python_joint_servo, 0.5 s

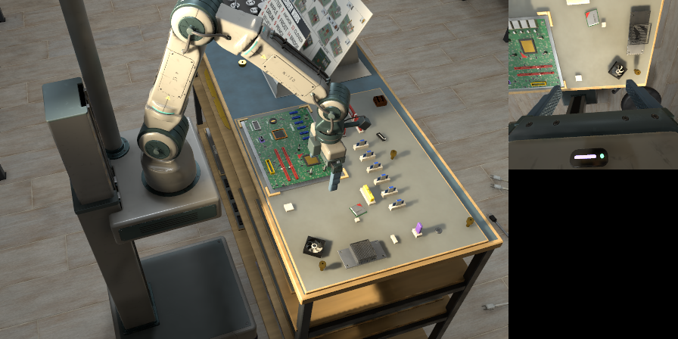R joints 27 13 -3 115 0 53 -30, 424 -211 225, -2 -1 -100, 0 -100 1, 110. Torso joints 541. Base. Camera -25 -1017 1257, 20 63 -75, 95 -32 -1
arm.servo_j([0.476, 0.229, -0.047, 2.002, -0.005, 0.920, -0.518])
arm.gripper.move(0.110)
torso.move(0.541)
base.move(0.000, 0.000, 0.000)

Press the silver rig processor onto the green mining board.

arm.servo_j([0.497, 0.258, -0.021, 1.989, 0.011, 0.898, -0.524])
